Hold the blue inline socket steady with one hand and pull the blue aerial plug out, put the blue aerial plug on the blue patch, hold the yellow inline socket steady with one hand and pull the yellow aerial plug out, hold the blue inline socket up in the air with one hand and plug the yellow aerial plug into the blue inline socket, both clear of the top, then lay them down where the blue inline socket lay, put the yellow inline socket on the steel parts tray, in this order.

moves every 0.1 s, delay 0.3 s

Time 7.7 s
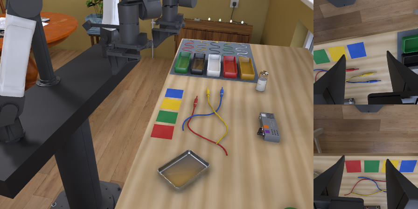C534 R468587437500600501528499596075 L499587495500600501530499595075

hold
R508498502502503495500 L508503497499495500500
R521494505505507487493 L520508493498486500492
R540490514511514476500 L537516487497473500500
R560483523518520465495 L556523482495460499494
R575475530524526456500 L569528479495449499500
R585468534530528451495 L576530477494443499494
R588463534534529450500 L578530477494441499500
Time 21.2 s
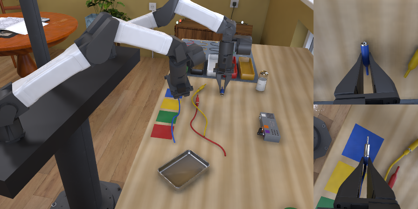C534 R517625474508592538597484518008 L566633479505599489403507524021

hold
hold
hold
R498520501498500501500
R498527502
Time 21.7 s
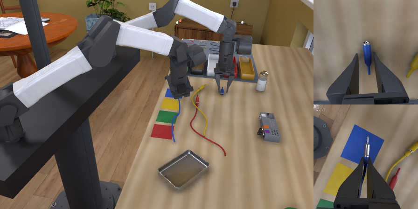C534 R517626474507593537597486518008 L566633479505599489403508524028

R497531502
R496532502
R495531501498500502500
R495528501
R496526502
R495524502498500502518
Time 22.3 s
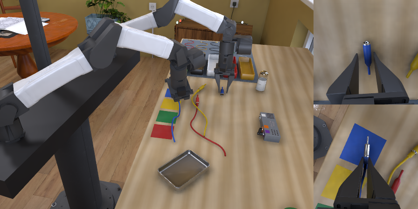C534 R517630474507593537597486518008 L566633479505599489403508524028

hold
L492517497
R489524499
hold
hold
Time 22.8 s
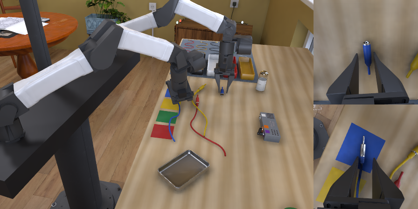C534 R518631475509592538597484518026 L566633479505599489403508524028

hold
hold
hold
hold
hold
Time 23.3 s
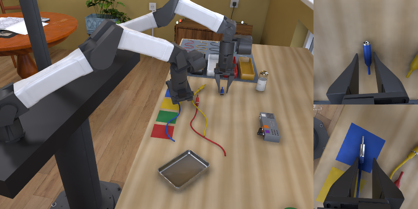C534 R518631475509592538597484518026 L566633479505599489403508524028

hold
hold
hold
R494492502498500501500 L496488499499501501500
R499461504500500497504 L498462501498502499504
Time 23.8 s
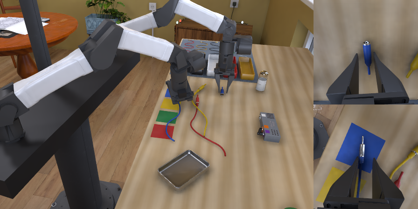C534 R518631475509592538597484518026 L566633479505599489403508524028

R504438502501499488500 L489447506499507499500
R510417499501498475500 L478437511499514498503
R520394494503499455500 L472434516498523493500
R528382488505501437503 L464444522498529491503
R526385480505504430500 L459464525498530492500
R518395473505507430500 L461487524499527494500
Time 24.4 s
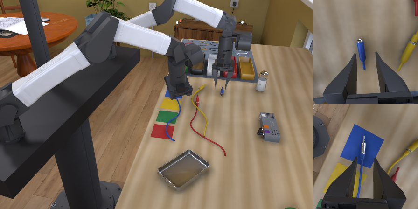C534 R517622474513592537596479518030 L563625481503599490405506529035

R511405466504511434500 L469516517499519499500
R503411460505515438503 L478537510499511503500
R496411458506518441500 L487538504499506503500
R492408459508519443500 L494530500499503503500
R489411462510519448500 L497522499
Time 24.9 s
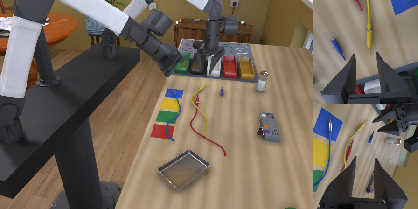C534 R516591463568563537563424513036 L547617490502599489416507554038

R487418466510517454500
R488432470510515463500
R488447474508513471500
R490464482505509480500
R491479488502506488500
